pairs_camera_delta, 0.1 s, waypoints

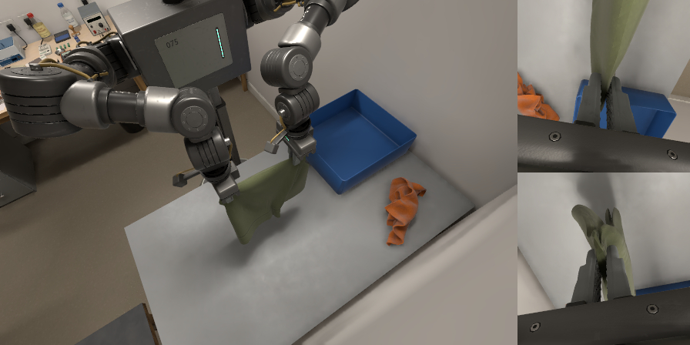R -83 62 690, 9 53 84, -51 -70 50, 8. L 101 -39 733, 9 53 85, -51 -71 49, 8. Camera 996, -9 -53 -85

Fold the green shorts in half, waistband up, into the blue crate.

R: position x=+0 y=-4 z=-7 rotation rx=+0.2 ry=-0.2 rz=+0.0 grip=-1 | L: position x=+0 y=-4 z=-6 rotation rx=-0.2 ry=-0.1 rz=-0.1 grip=-1
